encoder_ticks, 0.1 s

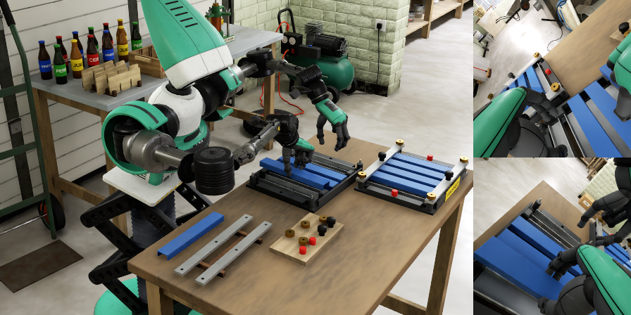R joints 108 20 -90 111 83 -54 16, 401 141 69, 0 0 -100, 22 98 0, 30, tips 16 24 124, 24 69 125, 7 69 125, -10 42 56, -22 41 51. L joints 87 90 -61 132 79 -67 32, 467 274 115, -1 0 -100, -97 23 1, 44, tips 14 -17 124, 24 -76 126, 6 -76 126, -10 -40 66, -21 -39 60. Torso joints 146. Base. Camera 987 -1389 940, -41 79 -45, 89 45 0
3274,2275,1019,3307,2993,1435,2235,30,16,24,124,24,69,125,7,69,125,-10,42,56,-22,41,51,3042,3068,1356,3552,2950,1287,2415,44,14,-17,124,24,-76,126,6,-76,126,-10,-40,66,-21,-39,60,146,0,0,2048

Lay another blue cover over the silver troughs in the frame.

3264,2274,1012,3304,2984,1442,2229,15,18,53,114,22,54,121,6,54,120,-10,43,56,-21,41,52,3035,3049,1355,3560,2882,1248,2533,44,15,-17,124,24,-76,126,6,-75,126,-10,-40,66,-21,-39,60,147,0,0,2048
